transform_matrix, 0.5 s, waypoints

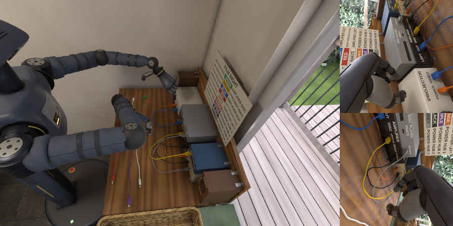R 481 -89 124, -7 -63 -77, 99 -15 3, 16, tips 15 25 124, 15 69 126, 7 44 74, -10 40 66, -22 39 60. L 737 137 179, 62 -6 -78, 2 100 -6, 16, tips 15 -26 124, 15 -68 125, 7 -44 74, -10 -40 66, -21 -39 60. Base. Camera 362 -593 870, 30 60 -74, 93 -36 9
right matrix: 0.135 0.989 -0.066 0.481 0.762 -0.146 -0.630 -0.089 -0.633 0.034 -0.773 0.124; gripper: 0.016; thumb: 0.015 0.025 0.124; index: 0.015 0.069 0.126; middle: 0.007 0.044 0.074; ring: -0.010 0.040 0.066; little: -0.022 0.039 0.060
left matrix: -0.781 0.019 0.624 0.737 -0.024 0.998 -0.061 0.137 -0.624 -0.063 -0.779 0.179; gripper: 0.016; thumb: 0.015 -0.026 0.124; index: 0.015 -0.068 0.125; middle: 0.007 -0.044 0.074; ring: -0.010 -0.040 0.066; little: -0.021 -0.039 0.060
base: 0.000 0.000 0.000

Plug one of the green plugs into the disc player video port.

right matrix: 0.465 0.814 -0.349 0.488 0.622 -0.580 -0.526 -0.061 -0.631 0.028 -0.776 0.075; thumb: 0.015 0.024 0.124; index: 0.015 0.069 0.125; middle: 0.006 0.044 0.074; little: -0.021 0.039 0.060
left matrix: -0.778 -0.088 0.622 0.758 -0.085 0.996 0.035 0.188 -0.622 -0.026 -0.782 0.119; gripper: 0.015
